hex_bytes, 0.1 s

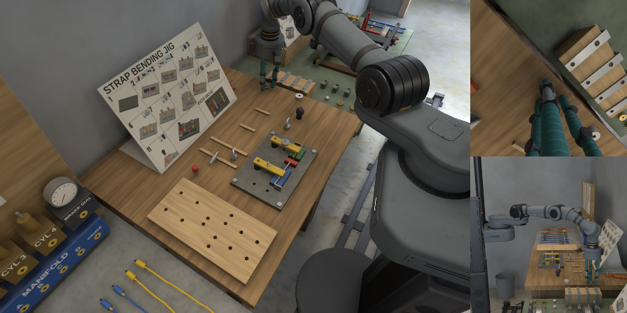R 109 727 960, 0 100 0, 56 0 83, 37. Base. Camera 741, -1 77 63, 100 2 0

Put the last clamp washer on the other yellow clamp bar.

800800800800800800E2C800800800
